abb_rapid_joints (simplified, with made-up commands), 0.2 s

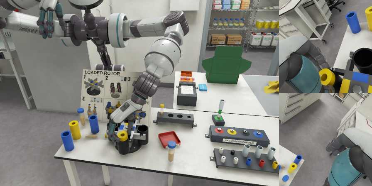R joints 138 28 -67 113 -99 109 -100, 601 23 518, 0 0 -100, 100 0 0, 119, tips 21 -14 152, 30 130 154, 6 130 155. L joints -39 127 47 82 138 -38 -49, 829 364 124, 1 -1 -100, -64 77 -2, 42, tips 21 -27 153, 30 -89 155, 5 -88 154. Torso joints 425. Base. Camera 1454 551 698, -86 -14 -50, -15 99 -3
T_ROB_R: MoveAbsJ [138.0,27.8,-67.3,112.6,-99.0,108.9,-99.8], v10, fine, tool0;
T_ROB_R: g_MoveTo 119.0;
T_ROB_R: Set_thumb [21.3,-13.6,151.9];
T_ROB_R: Set_index [29.9,129.6,153.6];
T_ROB_R: Set_middle [5.8,130.2,154.5];
T_ROB_L: MoveAbsJ [-39.5,126.6,47.0,82.0,137.6,-37.6,-49.0], v10, fine, tool0;
T_ROB_L: g_MoveTo 41.6;
T_ROB_L: Set_thumb [21.4,-26.7,153.0];
T_ROB_L: Set_index [30.1,-88.9,154.8];
T_ROB_L: Set_middle [5.5,-88.5,154.2];
Set_torso [424.7];
Set_base [0.0,0.0,0.0];

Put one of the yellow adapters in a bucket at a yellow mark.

T_ROB_R: Set_thumb [21.2,-13.5,151.9];
T_ROB_L: g_MoveTo 47.5;
T_ROB_L: Set_thumb [21.4,-23.7,153.0];
T_ROB_L: Set_index [30.1,-92.0,154.8];
T_ROB_L: Set_middle [5.5,-92.4,154.7];
Set_base [0.1,-0.1,0.0];
